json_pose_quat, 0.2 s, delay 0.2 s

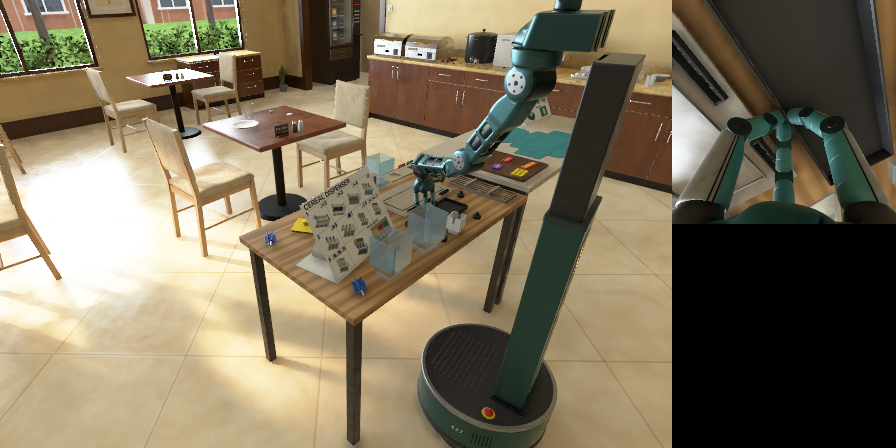R 457 -226 759, -17 1 -98, -42 91 8, 3, tips 0 -8 153, 12 7 153, -7 4 153. Base. Camera -229 1240 1613, 55 -66 -51, -78 -63 -2
{"arm": {"position": [0.457, -0.226, 0.759], "rotation": [0.084, 0.216, -0.973, -0.024], "gripper": 0.003, "thumb": [0.000, -0.008, 0.153], "index": [0.012, 0.007, 0.153], "middle": [-0.007, 0.004, 0.153]}, "base": [0.000, 0.000, 0.000]}

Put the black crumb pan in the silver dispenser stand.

{"arm": {"position": [0.456, -0.226, 0.762], "gripper": 0.023, "thumb": [0.000, 0.013, 0.138], "index": [-0.018, -0.010, 0.130], "middle": [0.020, -0.012, 0.130]}}
